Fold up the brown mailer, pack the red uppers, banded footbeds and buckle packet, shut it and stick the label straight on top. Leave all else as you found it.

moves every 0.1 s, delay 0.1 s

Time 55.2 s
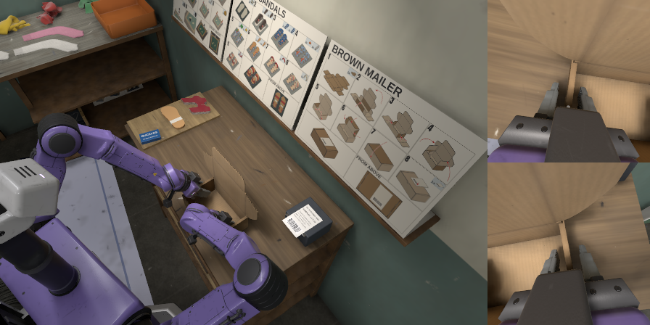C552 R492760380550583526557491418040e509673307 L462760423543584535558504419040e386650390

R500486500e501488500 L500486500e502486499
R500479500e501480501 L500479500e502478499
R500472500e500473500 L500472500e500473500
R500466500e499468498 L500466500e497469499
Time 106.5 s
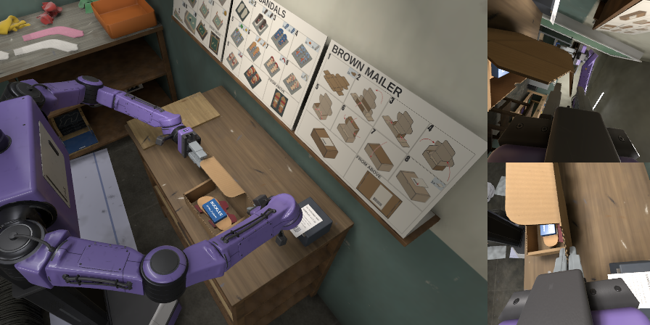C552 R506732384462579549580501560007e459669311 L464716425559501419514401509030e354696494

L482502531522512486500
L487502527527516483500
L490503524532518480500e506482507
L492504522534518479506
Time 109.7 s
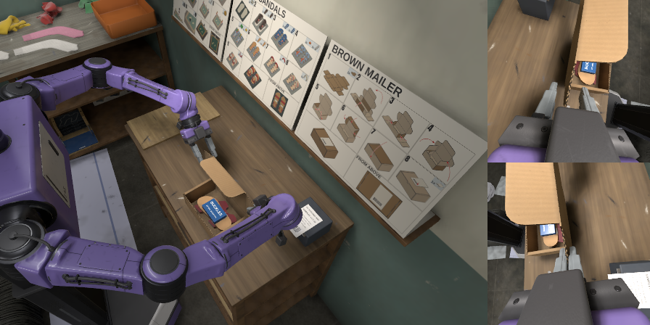C552 R506732385462579549580501560006e459669311 L468732435536579449419498441045e372680495

L500501499500500500461
hold
hold
Re501495502
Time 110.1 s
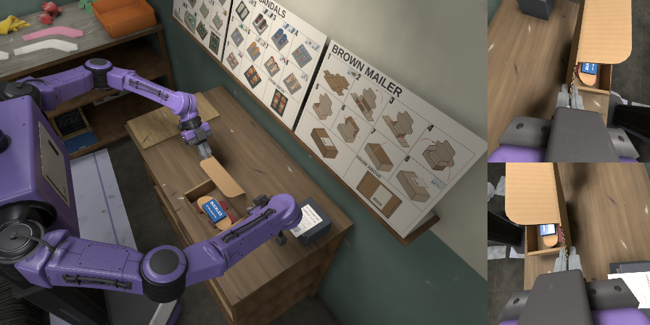C552 R506732385463579549580501560006e459669311 L469732435536578449419499441006e372680494

Re502489504
Re502484506 Le499502500
Re503482507
Re503480509
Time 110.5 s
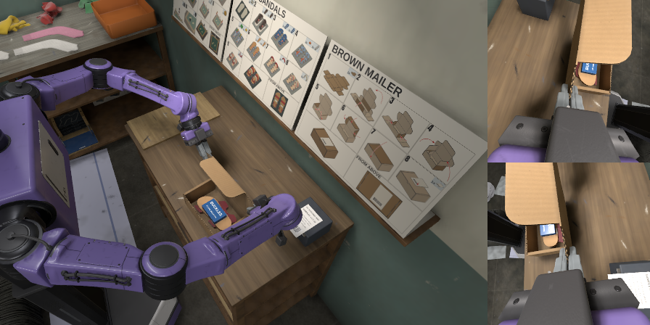C552 R506732385462579549580501560007e460665312 L469732435536578449419499441006e372681494

Re502482510 L500500500
R500500500499501500500e501481508 L500500500500498500500e501499500
R498500499499509500500e499478492 L498500498500490500500e496500503
R495500497499520500500 L496500497500480500500
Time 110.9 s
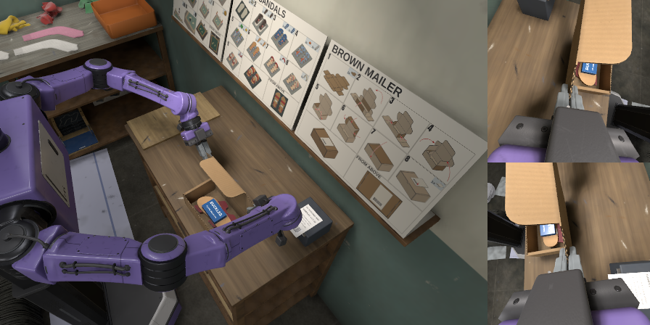C552 R506732385463579550581501558006e460660314 L469732435537578450421499439006e371681495

R492500496499531500500 L494500494501470501500
R490500495499538500500 L493501492501463501500e495495504
R489500496499541499500 L493501490501459501500
R489500498499542500500 L495501489500457501500e508504495
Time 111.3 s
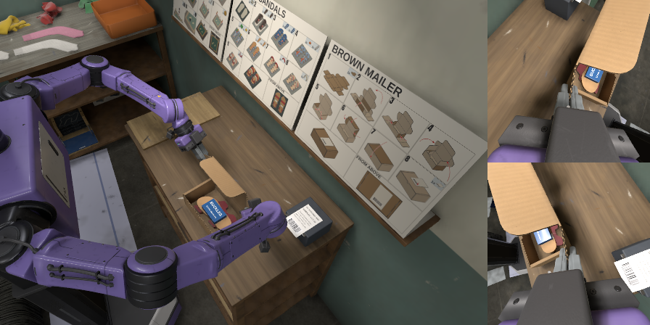C552 R503732383481579558596501529007e458653303 L467732433551579465444499417006e369679497

R489500500499543500500 L497501489500457501500e517509488
R488500502499543500500 L499500489500457501500e525512482
R488500504499543500500 L500500489500457501500e532513476
R489500505499542500500 L502501489500457501500e538513470
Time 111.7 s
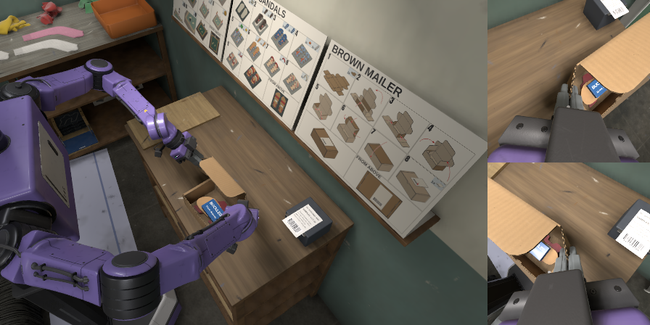C552 R499732383515579559597501474007e453636298 L465732429561579496496499400006e374682492

R490500505499541500500 L503501489500458501500e541513464
R491500505499539500500 L504501489501460501500e540512461
R492501504500537498500 L503502488502463499500e537512458
R492503503502534496500 L502503487503466495500e531514458
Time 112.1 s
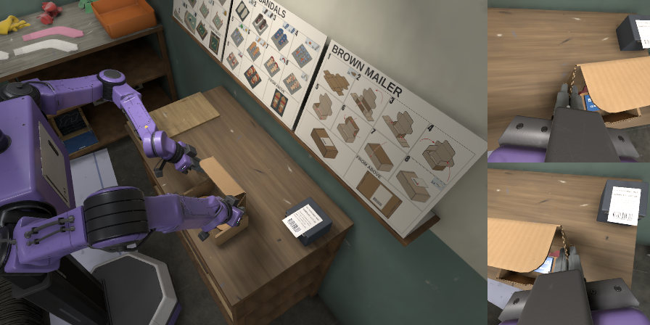C552 R496732385540578547575501434007e447618324 L466732426556579525542499409006e387686481

R490505499507528491500 L498505487506473489500
R488507496511520487500 L494507486510480484500
R487509492514511483500 L490510487513489481500
R487511491515505481500 L488511488515495479500
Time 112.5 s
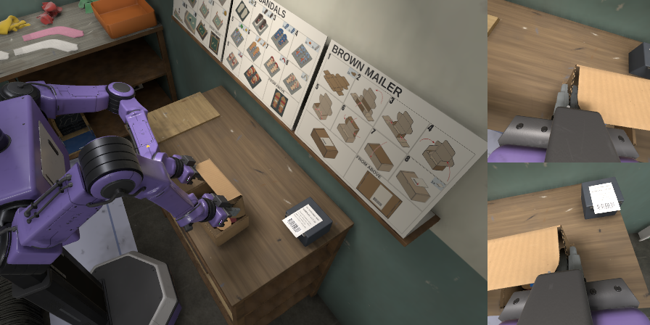C552 R493733385560569541557500417007e443616338 L465733422556570544563499422006e392690472

R488512492516502480500 L488513490516498478500
R488513493516500480500 L488514492516500478500
R490512494514498481500 L489513494515501480500
R492511495511496484500 L490512495513503484500
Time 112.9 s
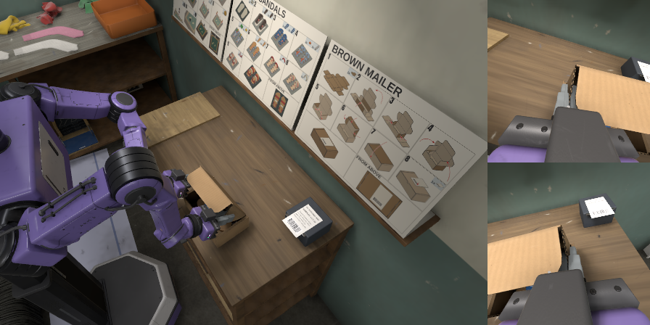C552 R488738381575542551555502417007e450631344 L461737419571542557564497423006e393697464

R495508496506495488500 L493509498510505491500
R498504497501494493500 L495506500507506497516
L497503501504505500500
hold
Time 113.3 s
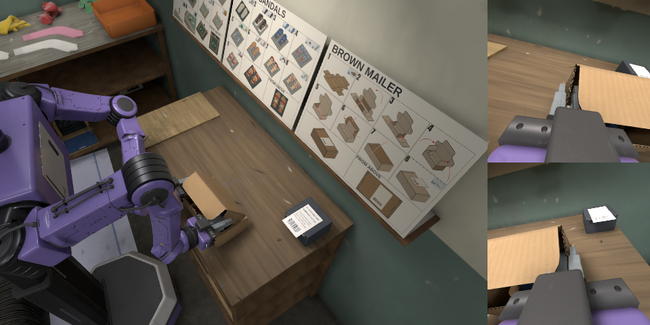C552 R487739380576531557560499420006e451639348 L459739418577531556559500419022e393697464

L500500501
L499500500
L493498495
L485496490
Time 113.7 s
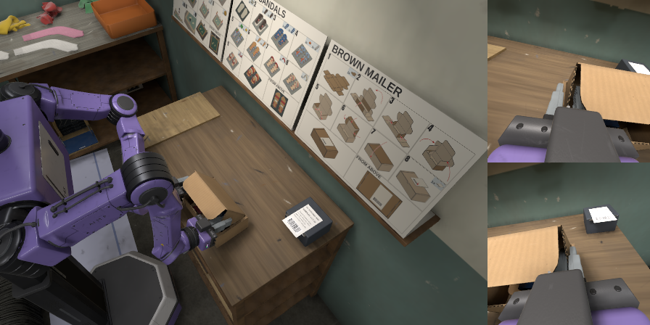C552 R487739380576531557561499421006e451638348 L459739418577531555558501419022e393697464

L478495485e487521495
L474495484e482528494
L474495486e478530494
L476495493500498500500e477528496
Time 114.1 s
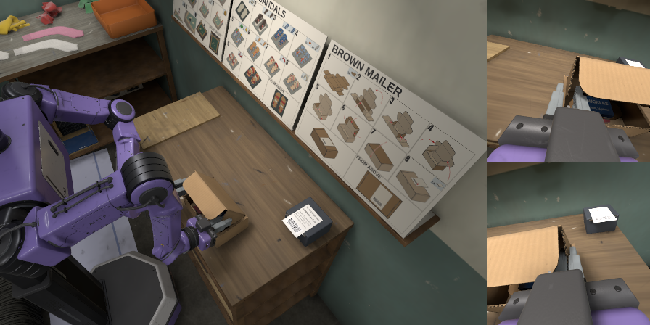C552 R487739380576531557561499421006e451638348 L452738414577531555558501419022e390702463

L476496513500491503500e463535499
L475497535499484509506e451539502
L484496549498487518500e458523515
L496493552497496527506
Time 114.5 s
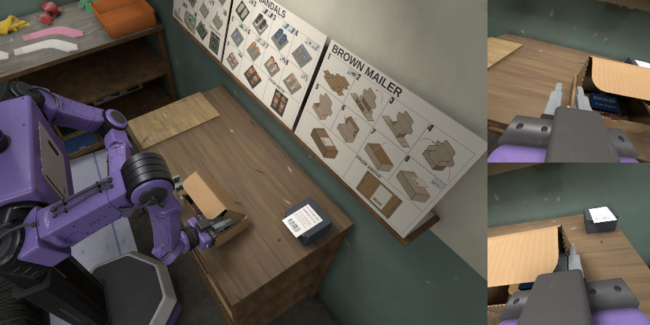C552 R487739380576531558561499421006e451638348 L444737420567538563567505426028e376715464

L508488541495510532500
L514483527494521535505
L514477510493529534500e511452542
L511472497493534532507e509456534
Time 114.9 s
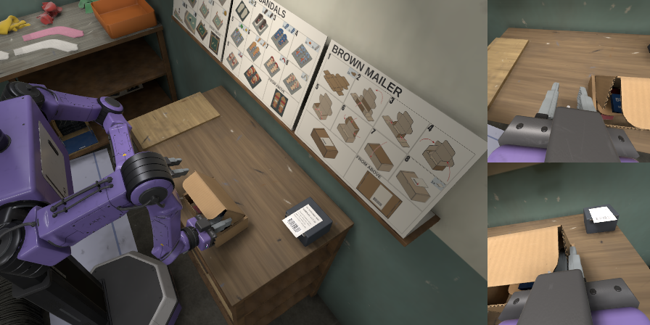C552 R487739380576531557561499421006e451638348 L446733431558561553553521418038e375708474

L509469487492538530500e507462525
L507468483492539529506e508467518
L507468482492540529500e512472509
L508470480492540529506e518476500
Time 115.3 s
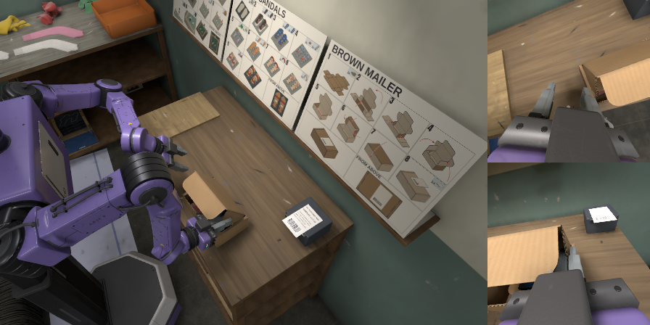C552 R487739380576531557561499421006e451638348 L449722427547586521501524403051e379692484

L515476473491542531500e529481486
L524484465490545533507e541483469
L533494458490546534500e551485451
R501501500 L538501456490545533506e554484436
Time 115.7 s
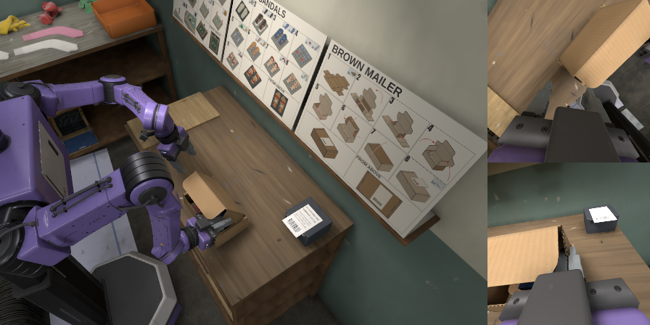C552 R487739380576531557561499421006e451638348 L454716419522598499456509411064e386687481

L534505460492539528500e548483433
L527505467493531522504e537483438
L517504479496520513500
R501501500500500500500
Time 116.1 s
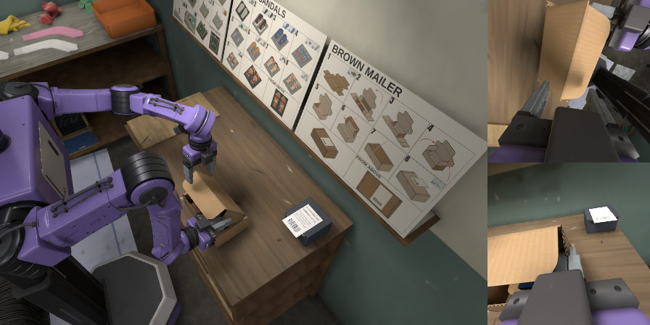C552 R487739380576531558561499421006e451638348 L465717407487598487424482438074e402682461

hold
L501501500
hold
hold
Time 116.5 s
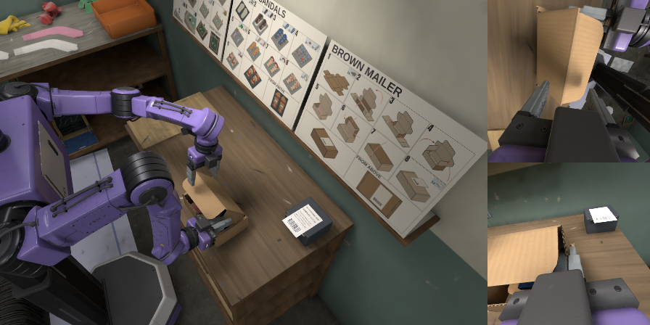C552 R487739380576531558561499421006e451639348 L466717405483598487421479442074e405680455

hold
hold
L501501500
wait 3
L499510499
L497520498501500500493
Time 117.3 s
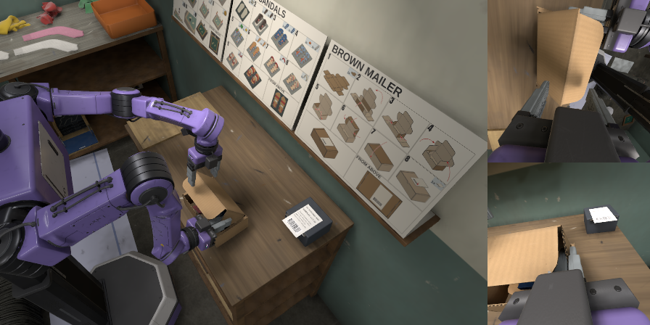C552 R487739380576531558561499421006e451639348 L466718405483598487421479442074e405680455

L495529498501500499500e495519499
R501501500500500500516 L495530497501500499487e493521499
L496522498501500498500
L498512499
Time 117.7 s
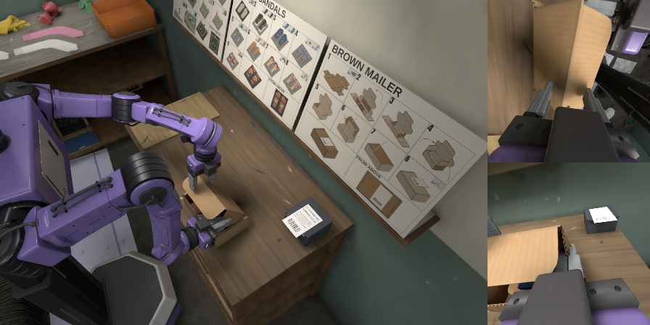C552 R487739380576531558561499421006e451639348 L465726404484598488421480442061e404685454

L499505500501500499500
R500500499 L500502500
R493498495
R486496489 L500500500500500500497
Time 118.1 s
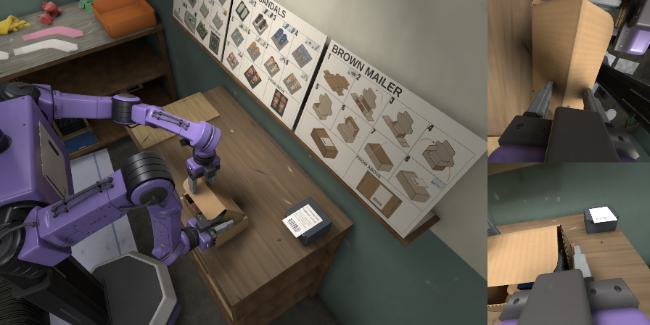C552 R487740380576531558561499421022e451639348 L465728404485598489421482442061e403687455

R479495484
R477494481e500498499
R479495480
R486496480500502500500
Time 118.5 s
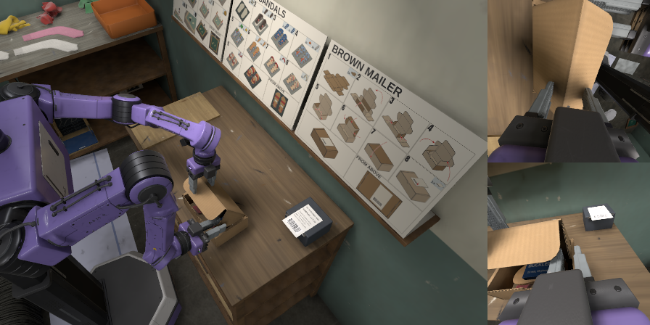C552 R480738374576531558561499421022e451638348 L465728404485598489421482442058e403687455

R504497472498510501500
R523497466494517503505 L499501499501500499500
R538496470487515506500 L498504498504500494500
R543494481481507510509 L496508497508500489500
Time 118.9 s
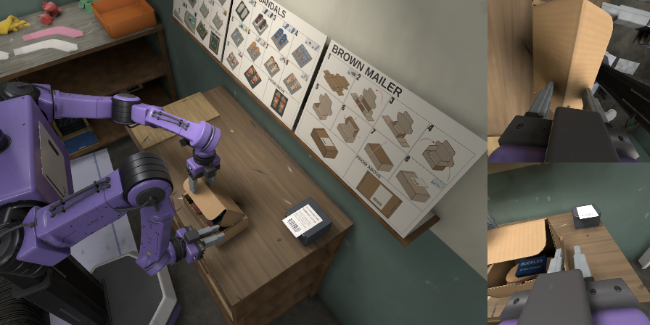C552 R483737366581534548552496415028e452636346 L465728404486598490421483442058e403687455

R543493493481499515500 L494511496512500484500e491513508
R539494501486496518503 L494513496514500482496e491514507
R534497504499501519500 L494513496515500480500e491514506
R529500504512507518500 L496513497515500480497e492512505
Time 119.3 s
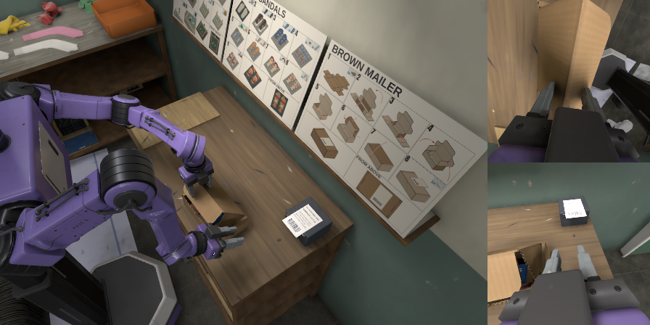C552 R497735364574554539553489416034e448623337 L463731403503600503420504441054e401690457

R525503505524513517500 L496513497515500479500e493511504
R523504505531517516500 L497513497515500479495e494509502
R522505504534519516500 L497513498515500479500e495509500
R522505504535520516503 L498513498515500480497e496508498
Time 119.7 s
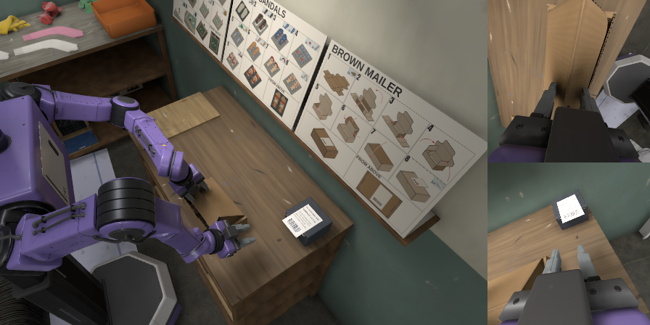C552 R506736366569557544536525410034e452626318 L462736402529593522425536444047e398694458

R523505504536521515500 L498513499515500481500e498507496
R523505504536521515500 L498513499514500481497e499506494
R523505504536521515500 L498512499512501484500e499506494
R523505504536521515500 L498512498510501487500e498506494
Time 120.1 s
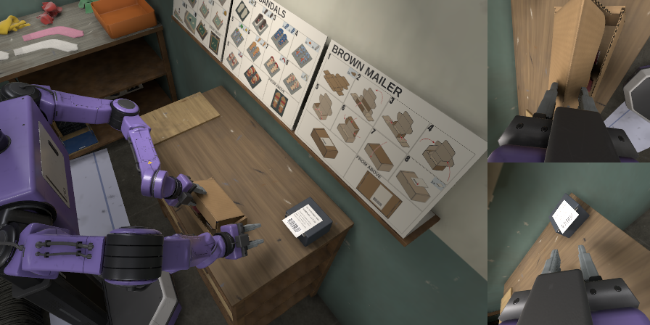C552 R513738367571551549508563423037e455638303 L461740401548580535436560452042e397696457

R523505504536521516500 L497512498508500490500
R523505504536520515500 L497513498506500492500
R523505503536520515503 L496509498500500500500
R521505502534519514500 L496505497494500508505
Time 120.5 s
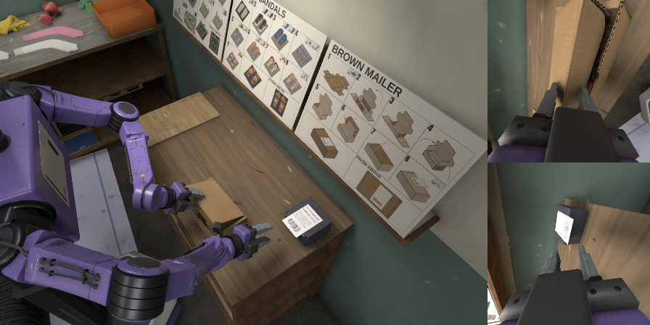C552 R520739368574544551483585450038e455647296 L460743401556572541442569457043e397698455

R515503502525514511500 L495502496489500515500e499500505
R508502502514508506500 L494502495487500518510e498501505
L492504494487500519500e498501504
L491506494488500517510e497502503
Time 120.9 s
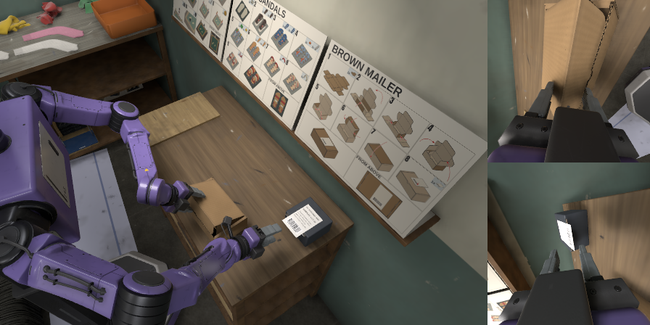C552 R525740369577540550467592478040e455655293 L459744399544584532433555450058e397698456

L491509495490500513500e497504501
L493512496493500509500
L494516497496500506500
L496518497
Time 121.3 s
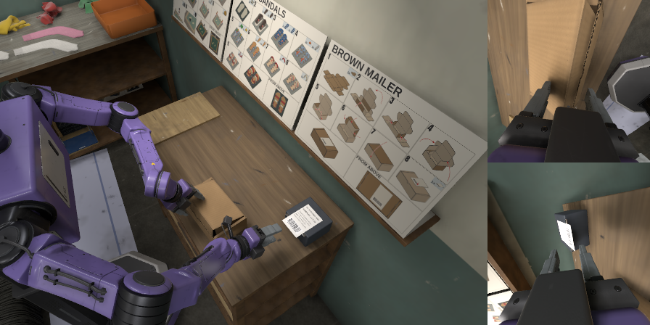C552 R525741369577539550467592478040e455656293 L456747398531592523426539445068e395699457

L497518498
L498516499
L499513500e496506498
hold
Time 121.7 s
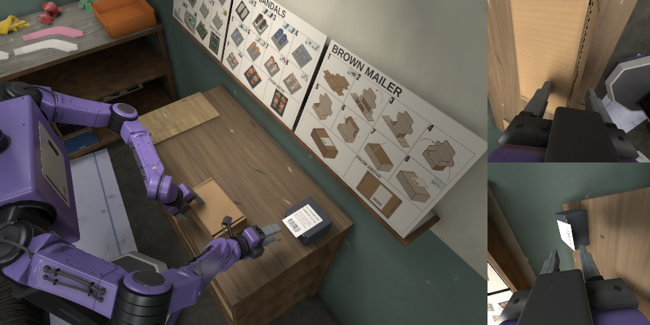C552 R525740369577539550467592478040e455656293 L455752397530593522425538445068e395700456

L499493501499499500500
L498477504499498500500
L497466515497493500500e501490515
L493463528495486501494e495490525
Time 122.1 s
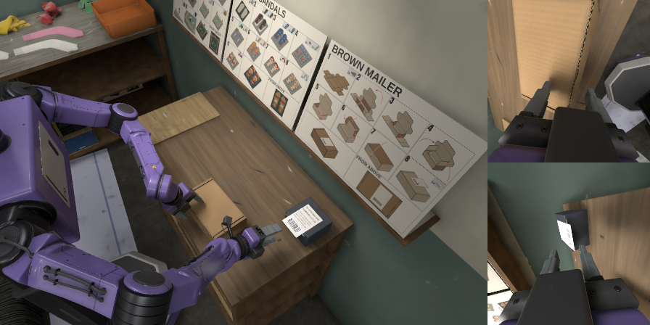C552 R525741369577539550467592478040e455656293 L455749398530593522426537444068e395700457

L487466551490475502500e484491541
L482469570487465502487e472488556
L478472584484459502500e462485563
L477474586484457502487e456482562
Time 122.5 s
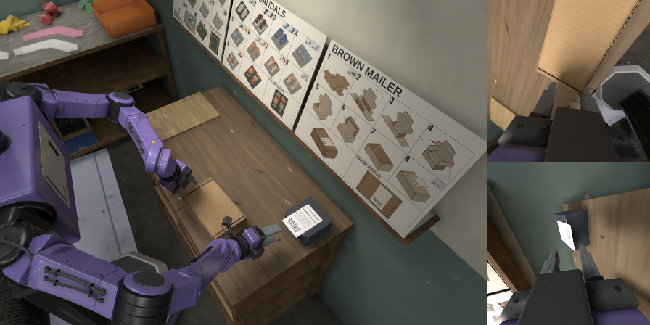C552 R525741369577539550467592478040e455656293 L451738414523596519444529422049e391697468

L480478575486462502500e458482552
L484483559489470502494e465484538
L490489536493481502500e477490522
L495494519
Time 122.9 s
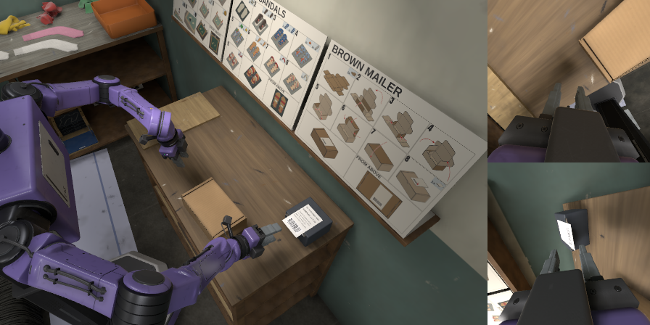C552 R525740369577539550467592478040e455656293 L445731437515598511480514403030e377692486

L498498507499496501500
hold
hold
hold
hold
